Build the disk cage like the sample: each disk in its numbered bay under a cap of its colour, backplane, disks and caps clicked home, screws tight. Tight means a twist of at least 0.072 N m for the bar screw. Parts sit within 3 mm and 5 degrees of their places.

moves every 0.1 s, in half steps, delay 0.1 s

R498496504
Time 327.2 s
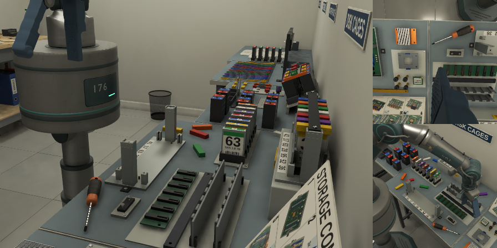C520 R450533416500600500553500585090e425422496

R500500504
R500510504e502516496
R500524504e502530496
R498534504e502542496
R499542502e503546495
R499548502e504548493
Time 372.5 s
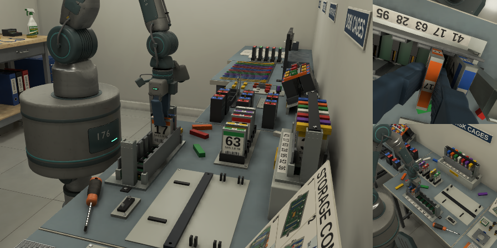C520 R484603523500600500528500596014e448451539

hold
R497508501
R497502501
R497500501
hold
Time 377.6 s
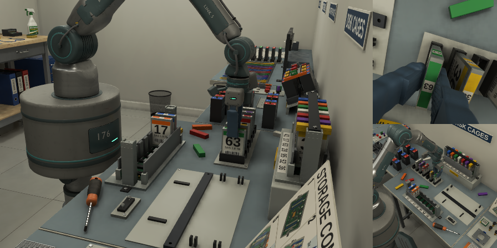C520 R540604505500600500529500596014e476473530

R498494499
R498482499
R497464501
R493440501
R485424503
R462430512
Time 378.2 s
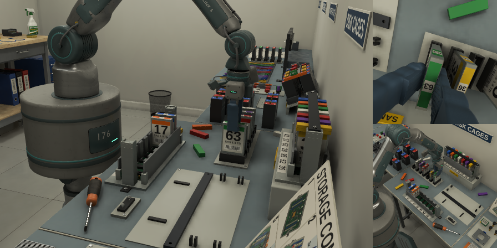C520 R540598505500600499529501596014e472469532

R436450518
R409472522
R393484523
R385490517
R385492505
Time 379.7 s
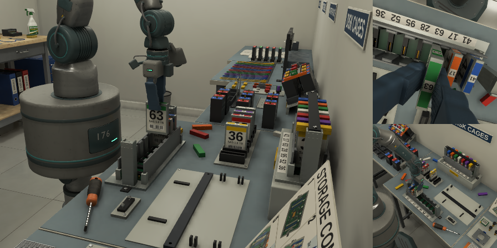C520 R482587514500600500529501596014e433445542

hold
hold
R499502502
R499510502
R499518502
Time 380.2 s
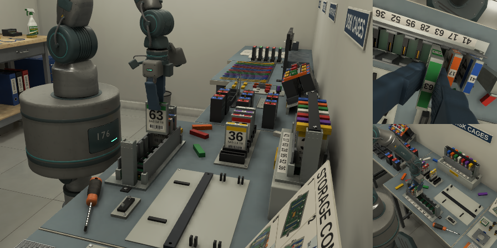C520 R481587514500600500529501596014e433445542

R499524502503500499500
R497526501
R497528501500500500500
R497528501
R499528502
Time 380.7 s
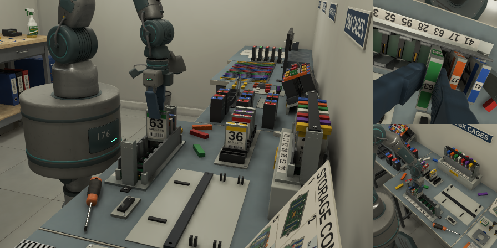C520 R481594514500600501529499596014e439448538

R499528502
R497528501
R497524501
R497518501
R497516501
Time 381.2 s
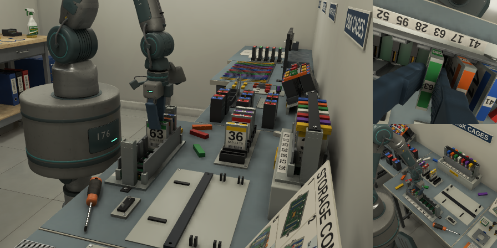C520 R481602514500600500529500596014e446451534

R500518500
R499510502
R497504501
R497502501
hold
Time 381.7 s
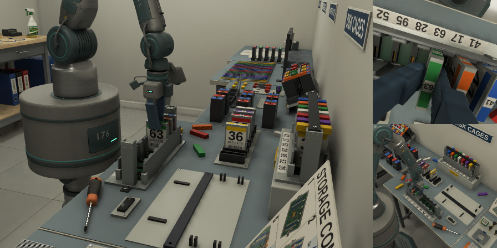C520 R481602514500600500529500596014e446451534

hold
R497496501500500500500
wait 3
R497498501500500500510
R497498501500500500507
hold
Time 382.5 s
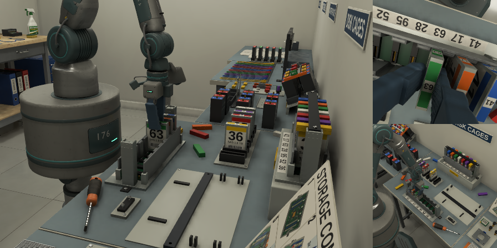C520 R481602514500600500529500596015e446451534

hold
R499496502
R499492502
R499480502
R498456504
R505438507
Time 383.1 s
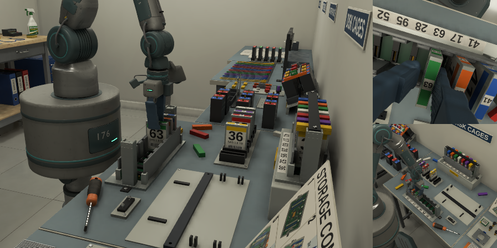C520 R481601514500600500529500596021e444450535

R520434517
R545448530
R575472546
R596492559
R607502567
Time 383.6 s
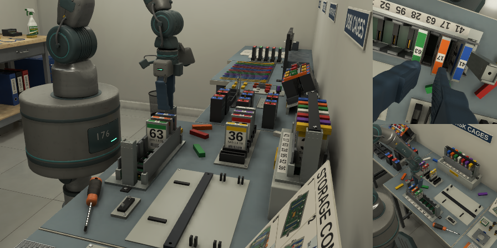C520 R491587520500600500529500596021e438447544

R609504568
R611504569
R611504569
R611506569
R611506569
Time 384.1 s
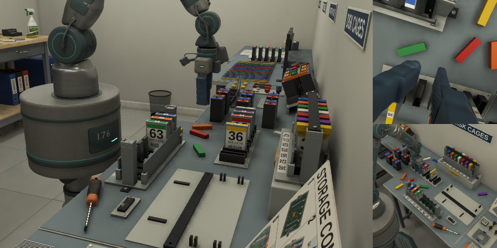C520 R521589538499600499529501596021e457454549

R609504568
R606506565
R596510559
R577514547
R548516530
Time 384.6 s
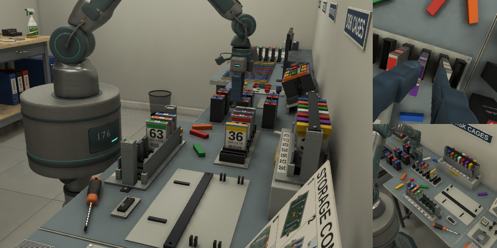C520 R551591556499600499529501596021e475467557

R521514511
R505506503
hold
hold
hold
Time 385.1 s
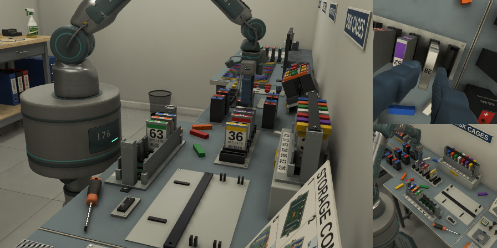C520 R558594560499600500529501596021e480472559

R496506498500498500500
R496520498
R497536496
R497542496501500498500
R496534495
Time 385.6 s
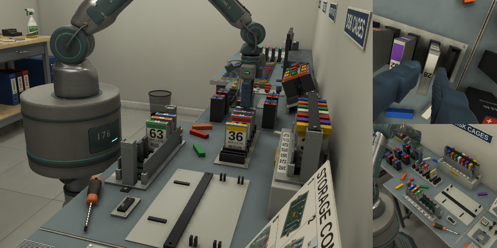C520 R558599560499600500528501596021e482474559

R496518495501500498479
hold
hold
hold
hold
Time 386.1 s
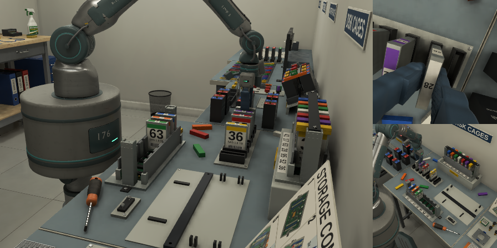C520 R557604559500600500528500596015e484477558

R498482499
R496464500
R493438501
R482420504
R453422507
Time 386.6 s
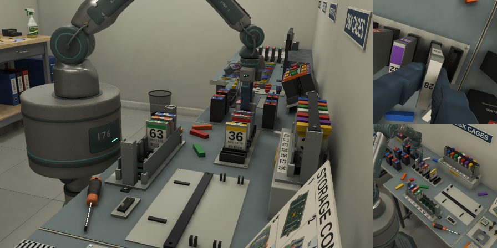C520 R557598559500600500528500596014e481473558

R424438508
R403456487
R393466462499500502500
R394470435
R399470418
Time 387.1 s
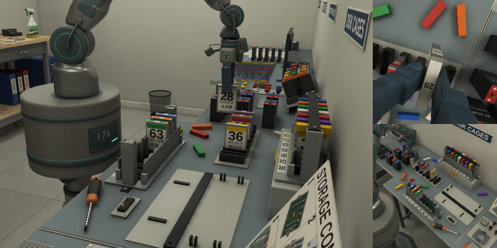C520 R537583557501600500528500596014e462457557

R403470409
R402470408
R402472408
R402474408
R402474408
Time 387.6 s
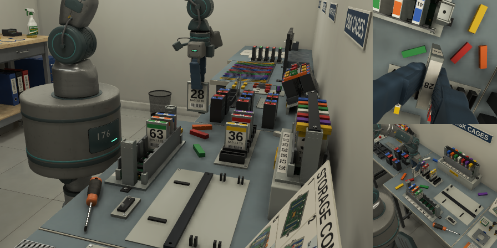C520 R511575534501600501528499596014e440447550

R403478409
R406490412
R412508418
R431538434
R453564453
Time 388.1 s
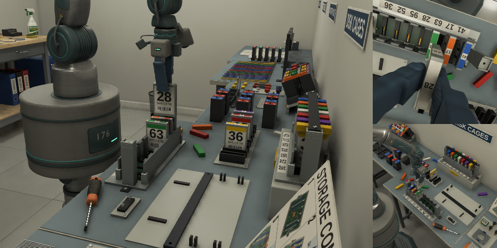C520 R486573511501600501528499596014e425443546

R474566473
R488550489
R494526499
hold
hold
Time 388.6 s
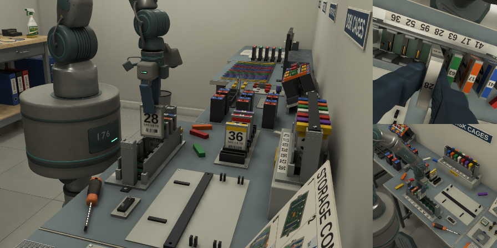C520 R479587504500600500528500596014e432446538

hold
R502502501
R501508503500502500500
R501516503
R499524502
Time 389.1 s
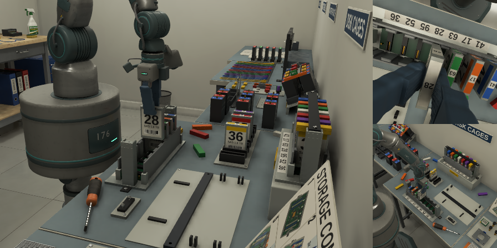C520 R479588504500600500529500596014e433446538

R499528502
R497528501502500501500
R497528501
R497528501
R499528502
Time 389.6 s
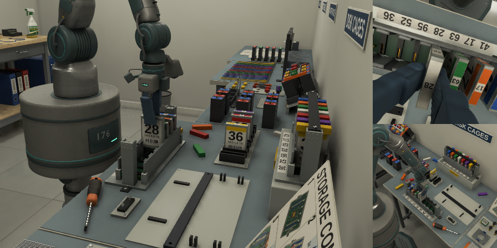C520 R479596505499600501529499596014e440449533

R499526502
R499524502
R497520501
R497516501
R500516500500500500500
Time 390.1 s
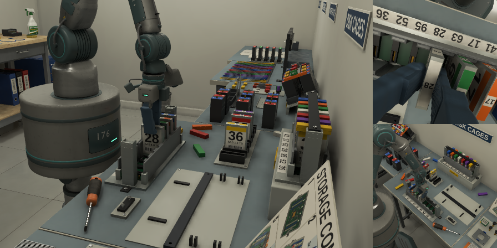C520 R479602505500600501529499596014e445452529

R500510500
R500502500
R500500500
hold
hold
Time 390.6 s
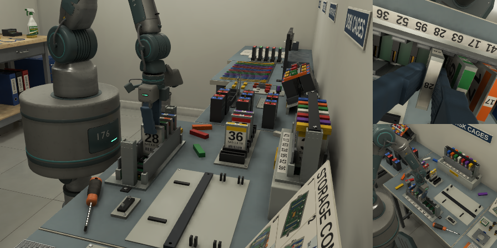C520 R479602505499600501529500596014e445452529

R497496501
hold
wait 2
R499498502500500500510
R499498502500500500507
hold
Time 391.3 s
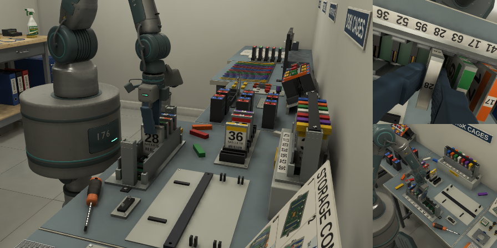C520 R479602505499600500529500596014e445452530

hold
hold
hold
R497496501
R499492502
R501480503
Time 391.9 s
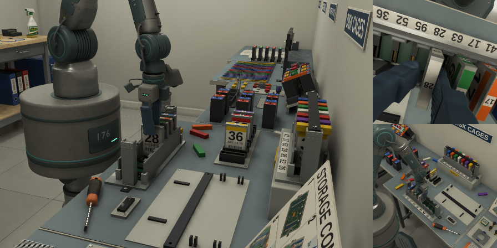C520 R479602505499600501529500596021e445452530

R500454504
R503436506
R518434514
R541448521
R571472533
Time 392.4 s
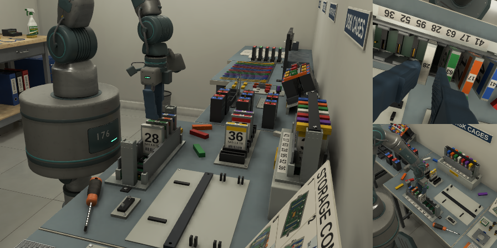C520 R482589507500600500529500596021e436447537

R592492544
R601502548
R603504549
R604504552
R604504552
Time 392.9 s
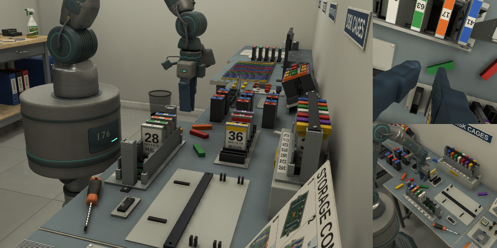C520 R508588518498600500529501596021e448451541

R605506550
R605506550
R605506550
R599506547
R591510541
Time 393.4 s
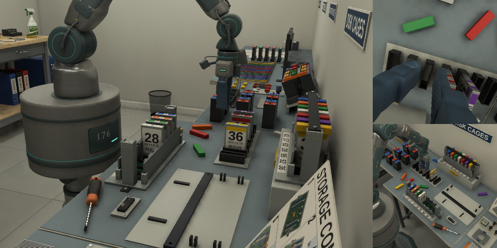C520 R537590532498600500529501596021e465460545

R573514534499500497500
R545516521
R520512508
hold
hold
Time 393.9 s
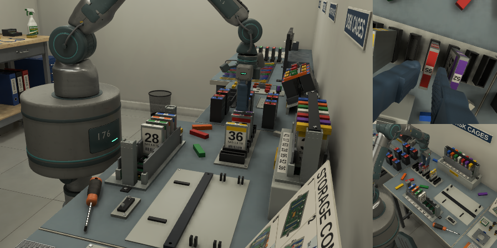C520 R551594538499600499529501596021e477469548

hold
hold
R496510500
R496522500501498498500
R496536500
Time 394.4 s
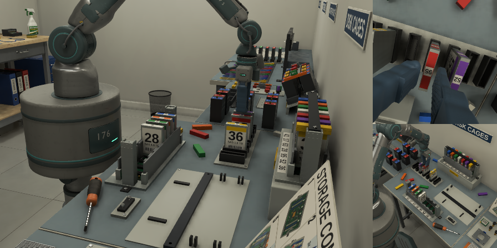C520 R551595538499600499529501596021e477469548

R495544497
R496536498
R497520496500500500479
hold
R496498498
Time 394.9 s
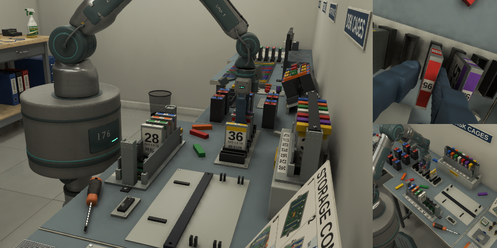C520 R550604538499600500528500596021e481474547

hold
hold
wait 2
R496484500
R496464500
R495436497
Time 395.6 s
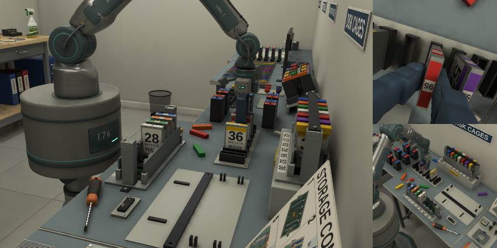C520 R550604538499600500528500596014e481473547

R489414492
R467408476
R444414460
R422426441
R408436429
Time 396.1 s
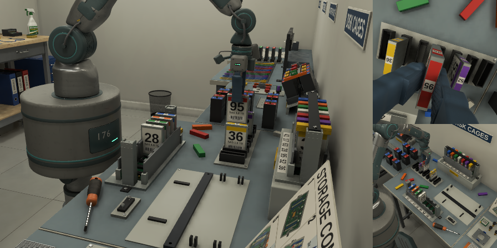C520 R544584533500600500528500596014e467462546

R399456422
R393474419
R391488416
R389494415
R387500414
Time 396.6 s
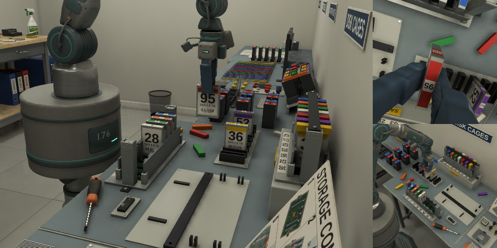C520 R518573512501600500528499596014e447450541

R390506417
R391520436
R396532457
R404544486
R417548508
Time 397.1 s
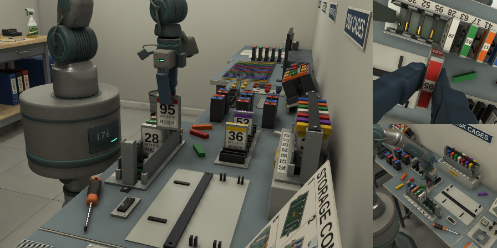C520 R488578494501600501528499596014e433446536

R445540514
R473526508
R491514504
R496504503
hold
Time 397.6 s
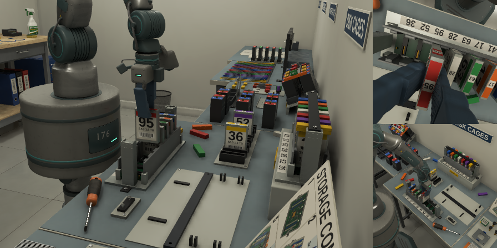C520 R476587495500600500528500596014e432447534

hold
hold
R499502502
R501508503
R501516503502502501500
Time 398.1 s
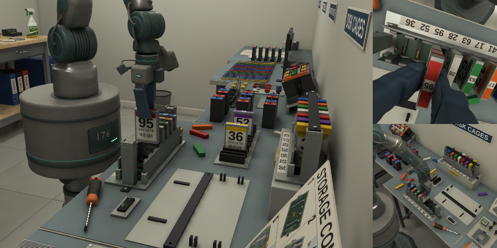C520 R476588496500600500528500596014e433447534

R499524502
R497528501
R497528501
R498528504
R499528502
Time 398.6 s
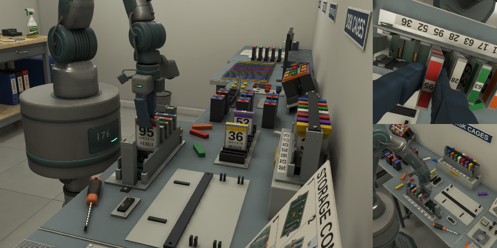C520 R476595496499600501529499596014e438450529

R499528502
R499526502
R499524502
R496520503
R497514501
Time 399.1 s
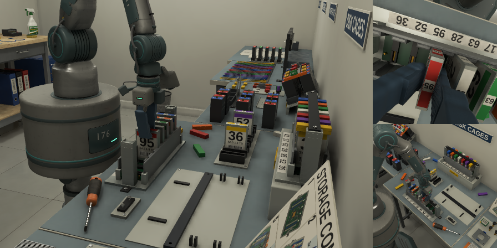C520 R476603496499600501529499596014e443453525

R499514502
R499508502
R499500502
hold
hold
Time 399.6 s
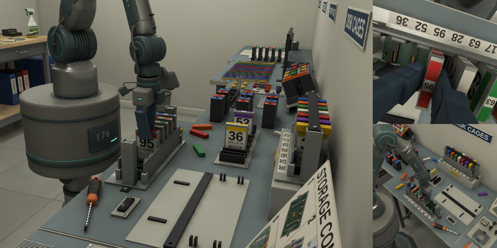C520 R476603496499600501529500596014e443453525

R499496502500500500500
hold
hold
hold
R499498502500500500510
R499498502500500500507
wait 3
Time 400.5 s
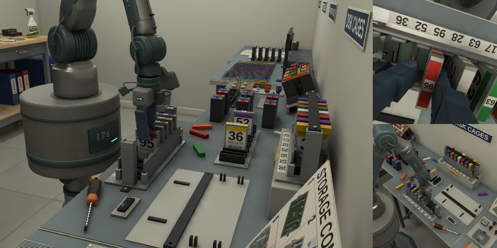C520 R476603496499600501529500596021e443453525

R496494503
R498486504
R500464504
R501440507
R510432515
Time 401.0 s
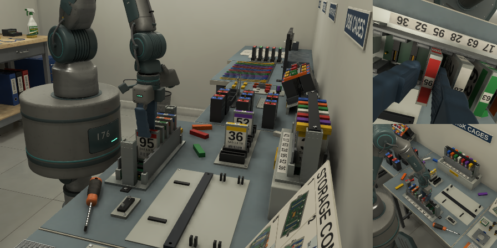C520 R476599496499600501529500596021e441451527

R528438524
R557462539
R578484554
R591500563
R595502568
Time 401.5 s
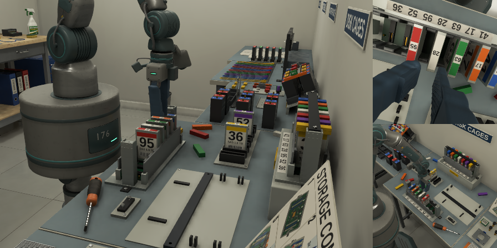C520 R487587504499600500529500596021e438448537

R596504571501498498500
R597504569
R597504569
R597504569
R597506569
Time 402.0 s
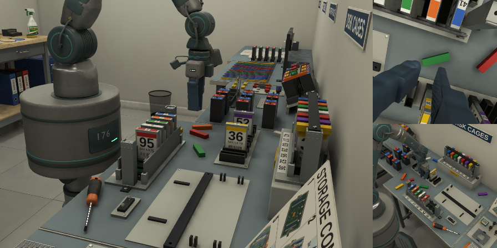C520 R514588522498600500529501596021e453453542

R598506567
R596504566
R595504568
R589508562500500496500
R579512555
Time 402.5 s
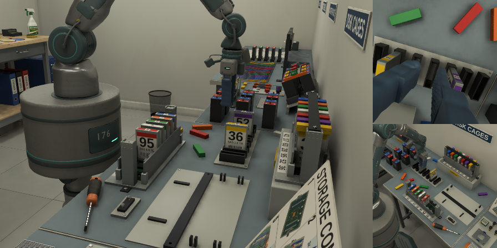C520 R541590540498600500529501596021e469463550

R555514538501500498500
R529516522
R511510508
hold
hold
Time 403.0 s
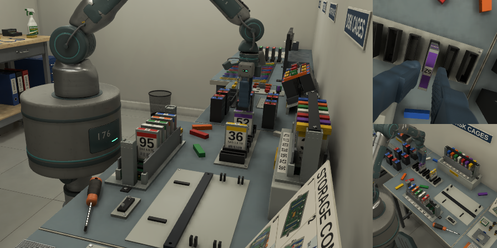C520 R554594549499600499529501596021e478470554

hold
hold
R496508498501500498500
R495520497
R495536497
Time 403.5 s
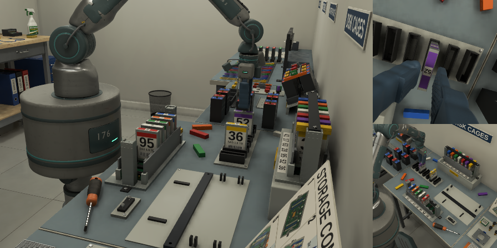C520 R554595549500600500529500596021e479471554

R497544496
R497538496
R497520496501500498479
R495506497
hold
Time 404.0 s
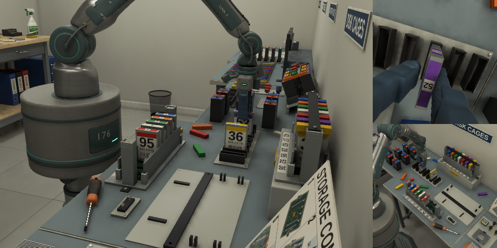C520 R554604548500600500529500596020e482475553

hold
R498494499
R498482499
R496462498
R494436499
